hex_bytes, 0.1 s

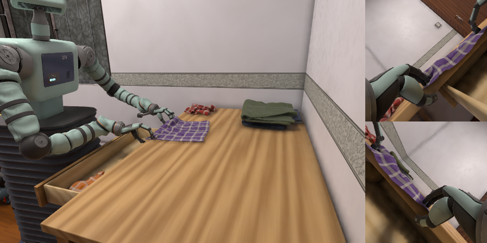R -168 385 938, 66 74 -10, 73 -67 -11, 32, tips 13 19 104, 18 63 105, 4 63 105. L -85 384 1157, 52 74 -42, -62 67 41, 31, tips 13 -19 104, 18 -62 105, 4 -64 105. Base. Camera 1160, -1 31 95, 100 4 0

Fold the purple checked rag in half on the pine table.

7FF8097FF800800800BA77FE79C81C80583B80C8008008007FF7F07F37EE7F180EAB280B7C77F58008377FF800839800800800800
